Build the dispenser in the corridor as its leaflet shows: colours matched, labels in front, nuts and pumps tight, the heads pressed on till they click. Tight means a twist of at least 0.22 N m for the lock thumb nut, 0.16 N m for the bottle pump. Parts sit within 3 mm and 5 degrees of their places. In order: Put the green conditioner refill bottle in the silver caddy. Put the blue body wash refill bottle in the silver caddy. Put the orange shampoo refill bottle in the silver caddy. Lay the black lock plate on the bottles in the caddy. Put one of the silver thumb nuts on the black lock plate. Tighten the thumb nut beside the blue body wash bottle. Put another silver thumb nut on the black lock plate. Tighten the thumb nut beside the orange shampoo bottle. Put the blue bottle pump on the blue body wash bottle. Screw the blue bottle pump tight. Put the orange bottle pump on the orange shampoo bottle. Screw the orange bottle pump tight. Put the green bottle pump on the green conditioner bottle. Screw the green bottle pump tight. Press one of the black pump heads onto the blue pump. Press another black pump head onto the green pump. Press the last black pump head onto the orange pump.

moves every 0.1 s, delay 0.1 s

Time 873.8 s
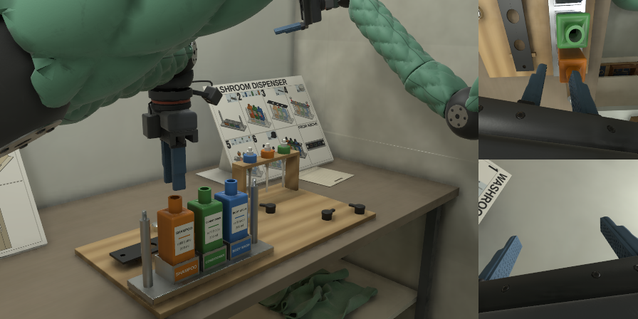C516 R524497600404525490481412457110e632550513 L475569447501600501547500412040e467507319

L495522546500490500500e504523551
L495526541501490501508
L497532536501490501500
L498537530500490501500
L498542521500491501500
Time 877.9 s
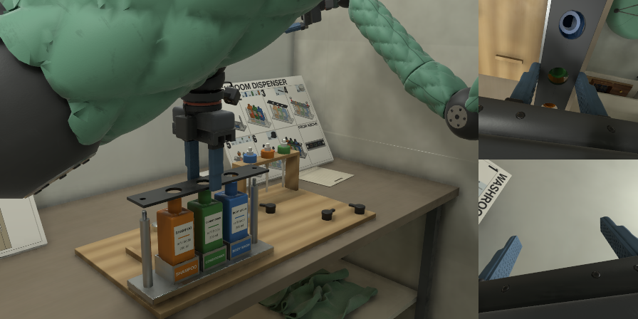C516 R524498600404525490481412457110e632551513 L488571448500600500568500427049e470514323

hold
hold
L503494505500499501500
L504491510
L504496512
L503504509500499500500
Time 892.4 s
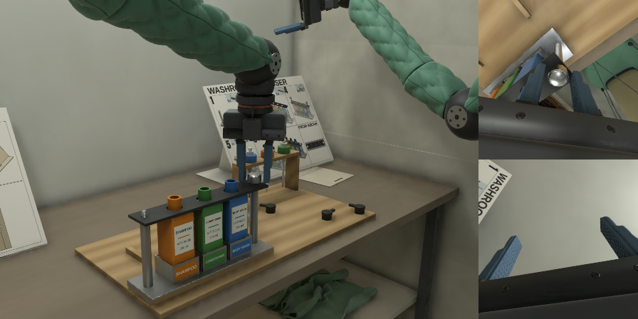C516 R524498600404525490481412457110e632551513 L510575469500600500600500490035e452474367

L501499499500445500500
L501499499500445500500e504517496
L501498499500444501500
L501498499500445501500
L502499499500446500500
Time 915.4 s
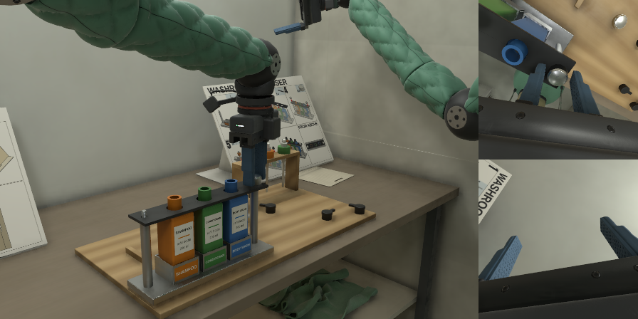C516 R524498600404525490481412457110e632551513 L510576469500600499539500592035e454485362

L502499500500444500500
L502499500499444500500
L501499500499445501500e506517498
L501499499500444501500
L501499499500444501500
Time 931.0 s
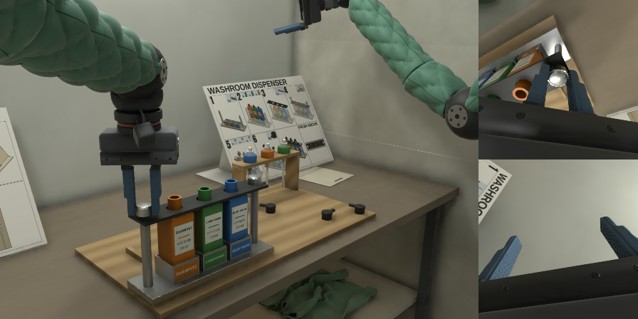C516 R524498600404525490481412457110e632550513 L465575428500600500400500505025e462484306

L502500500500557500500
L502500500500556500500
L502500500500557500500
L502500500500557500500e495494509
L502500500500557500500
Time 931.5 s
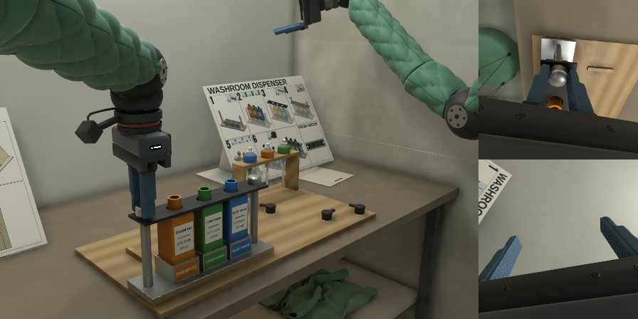C516 R524498600404525490481412457110e632551513 L465575428500600500451500587025e460481307

L502500500500558500500
L503500500500557500500
L503500500500558500500
L503500499500557500500
L503500499500558500500e496495509
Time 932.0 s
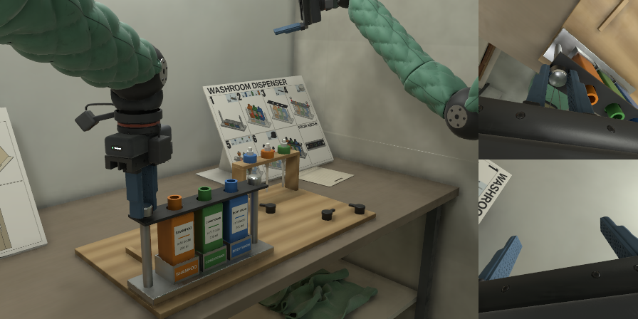C516 R524498600404525490481412457110e632551513 L465575428500600500548500588025e459477309

L502500499500558500500
L502500499499544500500
L502500499500523500500
L502500499500507500500
hold
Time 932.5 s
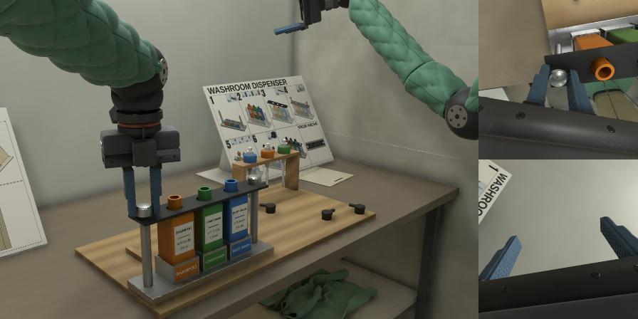C516 R524498600404525490481412457110e632550513 L465575428500600500594500535025e458475310

hold
L501498500
hold
hold
hold
L502498500500500500500
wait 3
L502498500500500500514
L502498500500500500510
hold
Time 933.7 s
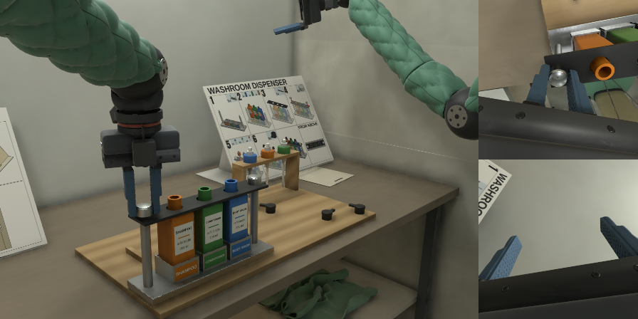C516 R524498600404525490481412457110e632550513 L465575428500600500594500534026e458475310

hold
L501499500500495500500
L501500499500476500500
L502500498500456500500
L502499499500447500500
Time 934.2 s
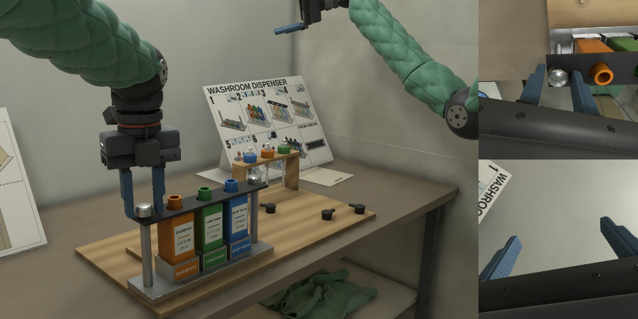C516 R524498600404525490481412457110e632550513 L466576428500600500584500554035e458475310

L502498499500445500500
L501498500500445501500e500507506
L501499500500445501500
L501498501500444500500
L502498500500444500500
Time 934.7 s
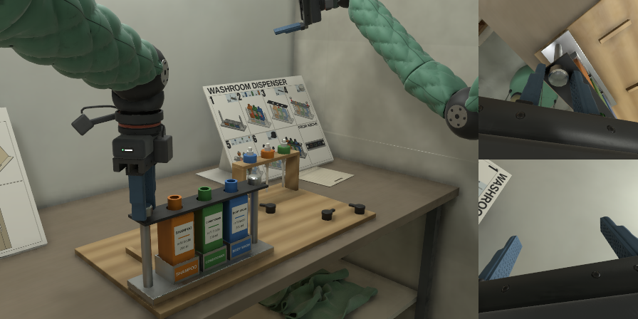C516 R524498600404525490481412457110e632550513 L465576428499600500503500600035e459478308

L502499499500445500500
L501499500500445500500e501509505
L501498500500444500500
L502498500500445500500
L502499500500445500500
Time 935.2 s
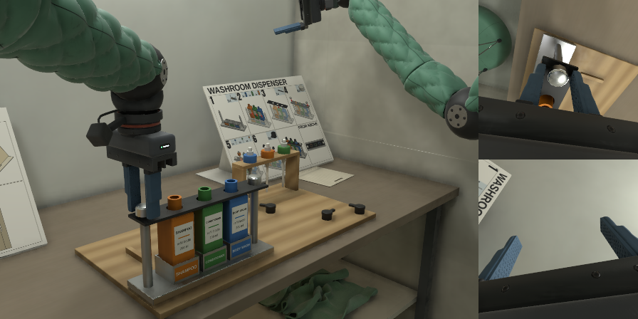C516 R524497600404525490481412457110e632550513 L465575428500600500418500558035e461482307

L502498500500445500500e501508505
L502498500500445500500
L501498500500445500500
L501499500500444500500
L501498500500445500500
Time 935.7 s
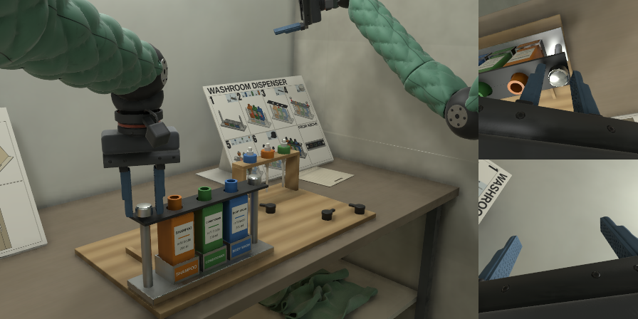C516 R524498600404525490481412457110e632550513 L466576428500600500407500464035e462485306

L502498499500445500500e501508505
L502498499500445501500
L501498500500445501500
L502499500500444500500
L501499500500445500500
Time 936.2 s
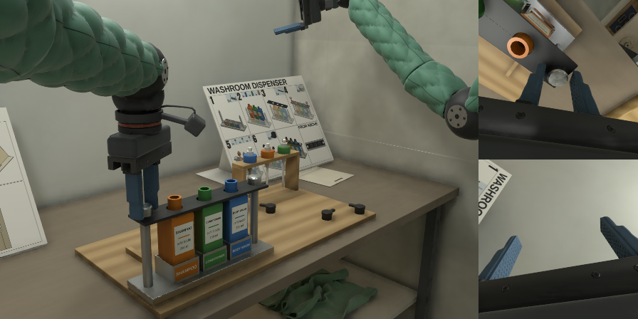C516 R524498600404525490481412457110e632550513 L466575428500600500477500403035e464489305

L501499499500444500500e503511504
L501498500500444500500
L502498500500445500500
L502498500500444501500e503512504
L502498500500450501500
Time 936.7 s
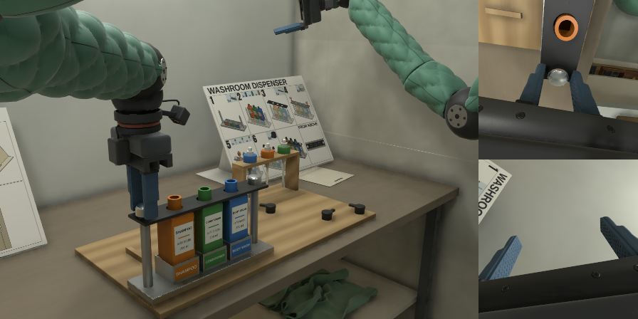C516 R524498600404525490481412457110e632550513 L466575428501600500569499428035e466493304

L501498500500469500500
hold
hold
L502499500500500501465
hold
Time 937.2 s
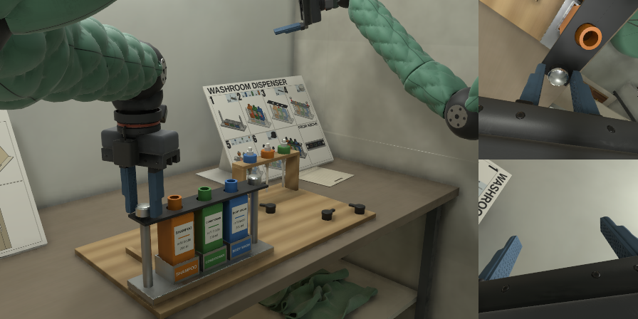C516 R524498600404525490481412457110e632550513 L465575428500600500591499458035e467495303

hold
L502498500
L502498500500505500500
L502498500500524500500
L502498500500544500500
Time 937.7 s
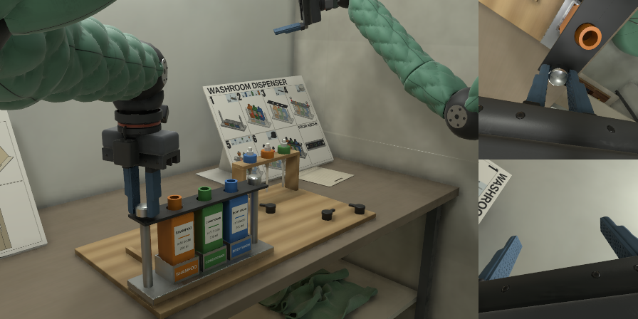C516 R524498600404525490481412457110e632551513 L465575428500600500589500454025e467495304

L502498500500554500500e494493508
L502498500500556500500
L502498500500556500500
L502498500500556500500
L502498500499555500500e494494510
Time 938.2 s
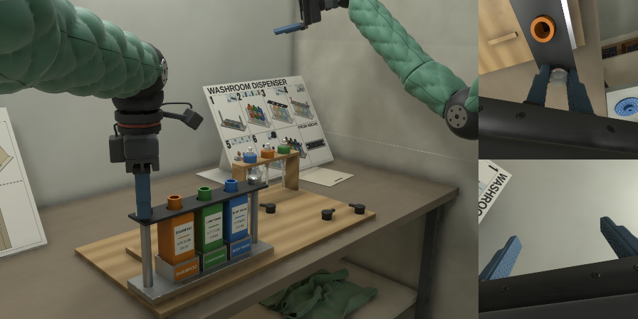C516 R524498600404525490481412457110e632550513 L465575428500600500514500401025e465491304

L502498499499556500500
L502498499500556500500
L502498499500556500500
L502498499499556500500
L502498499499556500500e495495510
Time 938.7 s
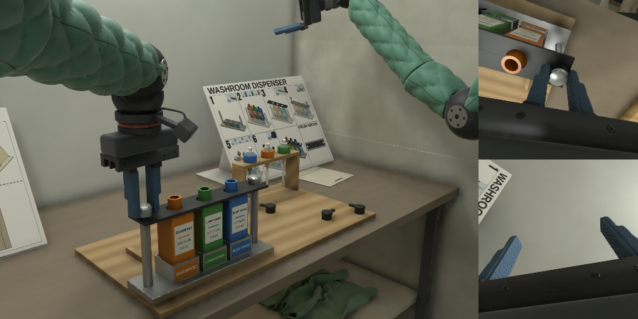C516 R524498600404525490481412457110e632550513 L465576428500600500426500433025e463487305

L502498499499556500500
L502498499499556500500
L502498499499555500500
L502498499500555500500e495495509
L502498499500555500500
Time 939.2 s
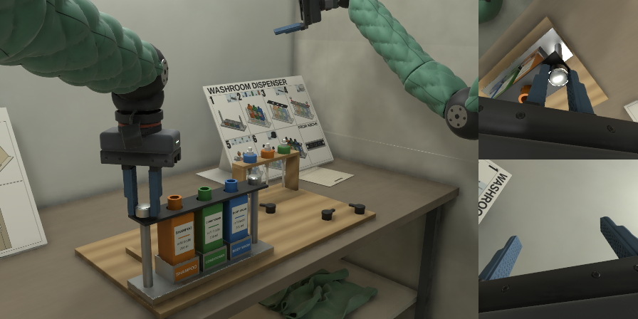C516 R524498600404525490481412457110e632550513 L466576428500600500403500525025e462484307

L501498499499555500500
L501498499499556500500
L501498499500556500500
L501498499500555500500e495493510
L501498499500556500500
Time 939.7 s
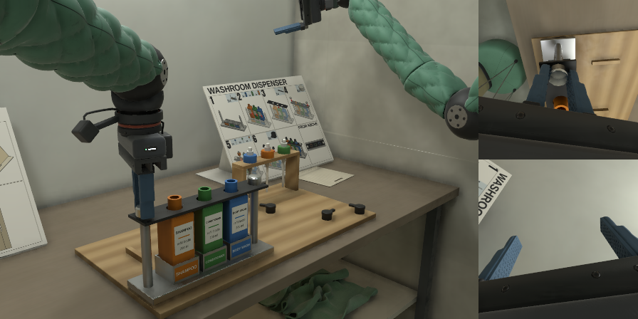C516 R524498600404525490481412457110e632551513 L466576428500600500467500594025e460481307

L501498499500555501500
L501498500500555501500
L501498500500556500500
L501498500500555500500
L501498500500555500500e496496509
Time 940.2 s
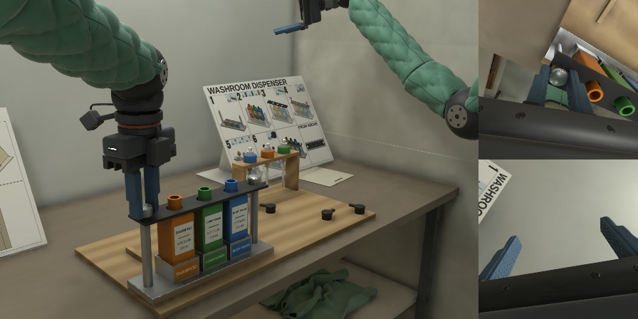C516 R524497600404525490481412457110e632550513 L466576428500600500567500574025e459477309

L501498500500551500500
L501498500500531501500
hold
L501498500500502500500
hold
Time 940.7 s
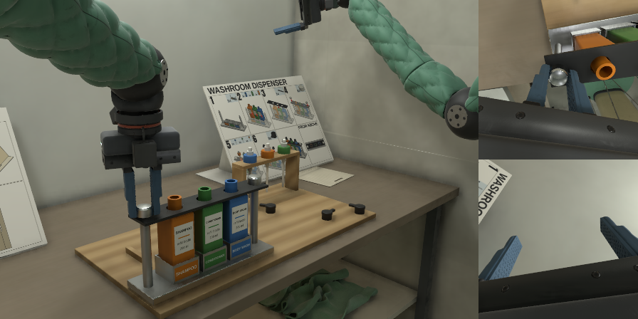C516 R524498600404525490481412457110e632550513 L466576428500600500594500534025e458475310

hold
L502498500500500500515
L502498500500500500510
hold
hold
hold
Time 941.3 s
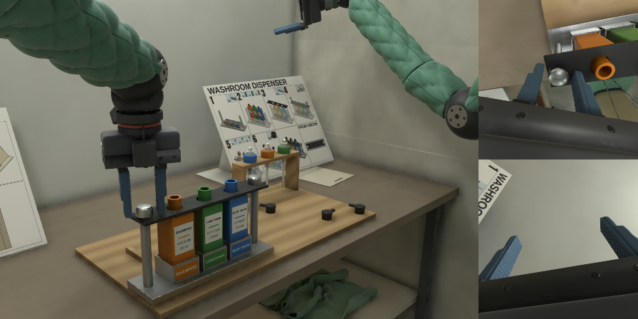C516 R524498600404525490481412457110e632550513 L466576428500600500594500534035e458475310

hold
L501499500500495501500
L501499500500476501500
L502498500500457500500
L502498500500446500500e500507504
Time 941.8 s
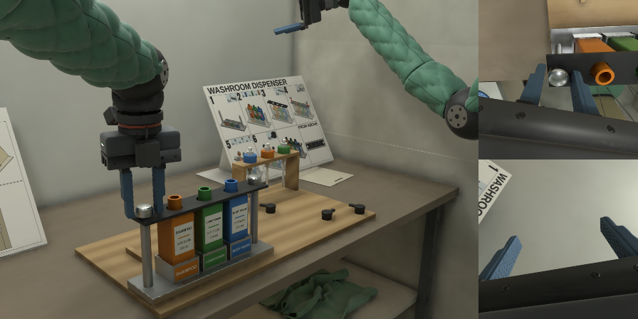C516 R524498600404525490481412457110e632550513 L466576428500600500584500554035e458476309

L501499499500445500500
L501498500500444500500
L501498500500445500500
L502499500500444500500e501508505
L502499500500444501500
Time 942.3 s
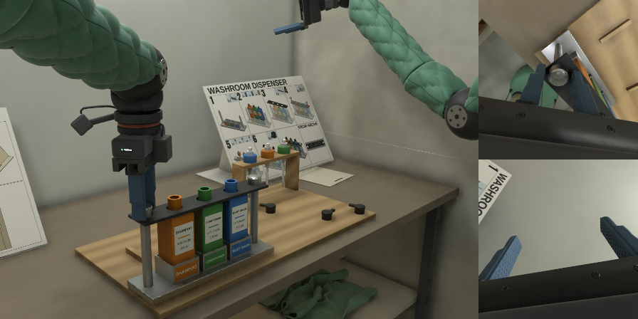C516 R524498600404525490481412457110e632551513 L465576428500600500503500600035e460479308

L502498500500445501500
L502498500500444500500
L501498500500444500500
L501499500500445500500e501509504
L501499500500444500500
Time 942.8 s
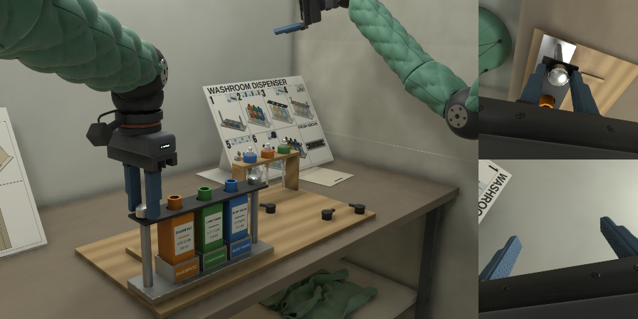C516 R524498600404525490481412457110e632550513 L466576428500600500418500558035e461482307

L501498500500445500500
L502498500500444500500e501508504
L502499500500444500500
L502498500500445501500
L502499499500445500500
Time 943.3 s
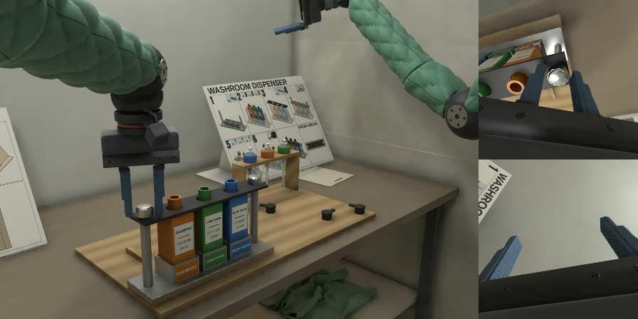C516 R524498600404525490481412457110e632550513 L465576428500600500407500464035e462485306

L501498500500445500500
L501499499500443500500e502510504
L502498500500445501500
L501498500500445501500
L502499500500444500500
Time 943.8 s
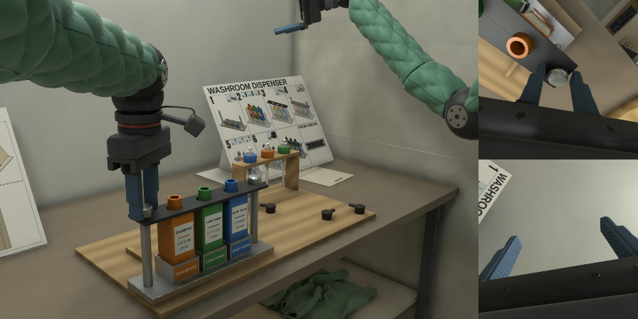C516 R524498600404525490481412457110e632551513 L466576428500600500477500403035e464489305

L501499500500444500500e502509504
L501498500500444500500
L501498500500444500500
L502499499500445500500
L502499500500450501500
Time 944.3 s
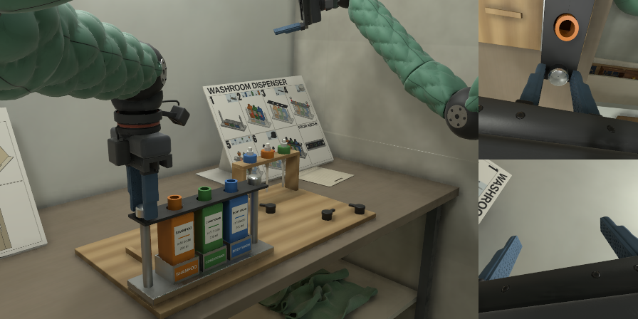C516 R524498600404525490481412457110e632550513 L465576428501600500569499428035e466493304

L502498500500469501500
hold
L501498500500498500500
L501499500500500500465
hold
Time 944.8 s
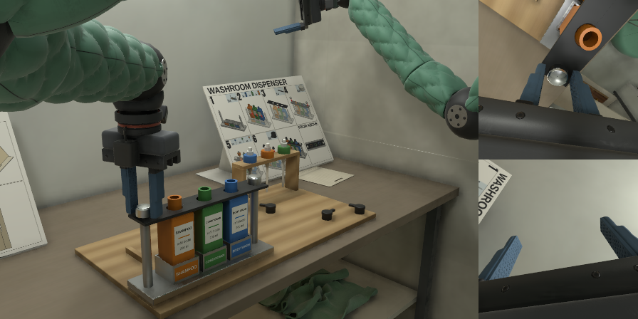C516 R524498600404525490481412457110e632550513 L466576428500600500591500458035e467496304

hold
L502498500
hold
hold
L502498500500505500500
L502498500500524500500
